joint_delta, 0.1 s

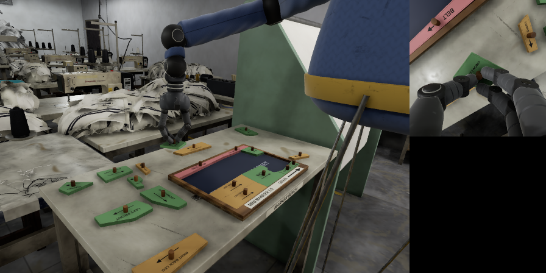R joints 79 33 -103 99 -72 -12 107, 714 -134 94, 0 0 -100, 66 75 0, 1, tips 0 -12 177, 15 14 179, -15 8 177. Torso joints 901. Base. Camera 47 505 427, 59 -73 -33, -76 -64 5

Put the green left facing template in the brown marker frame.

R511513480521513503409499t500504498i500494498m500500500 T499
